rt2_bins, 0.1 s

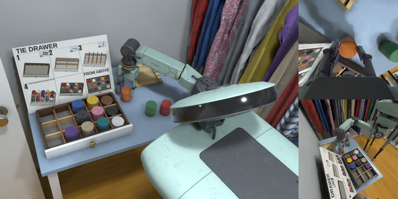R 718 -161 70, 0 0 -100, -91 -42 0, 52. Base. Camera -74 469 1056, 49 -50 -72, -61 -78 12

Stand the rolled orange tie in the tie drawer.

0 128 128 133 128 128 128 160 128 128 128
